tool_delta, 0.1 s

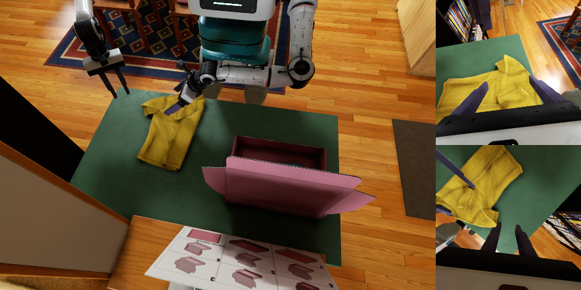R -424 752 669, 6 99 -13, -93 1 -37, 40. L -230 821 675, -65 74 16, 24 -1 97, 116. Base. Camera 903, -4 87 49, 100 5 0

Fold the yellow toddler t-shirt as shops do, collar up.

R494487505500498509500 L500500504
